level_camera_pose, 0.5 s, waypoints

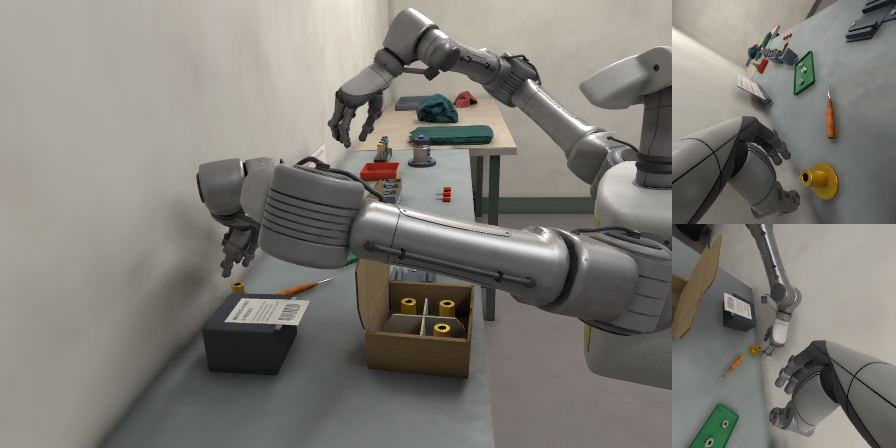R 24 207 1123, -20 93 32, -85 0 -52, 28, tips 15 28 134, 26 72 135, 7 72 135, -11 43 71. L -227 418 985, -35 93 11, -30 0 -96, 45, tips 14 -20 134, 25 -81 135, 7 -81 135, -11 -43 72. Base. Camera 509, -2 33 94, 100 7 0
R506552531480593532415500448028t500500500i500500500m500500500r500500500 L443605496465593511470500404045t500500500i500500500m500500500r500500500 B500500500

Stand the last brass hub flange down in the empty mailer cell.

L443607496465593511471500404043t500498500i500501500m500502500
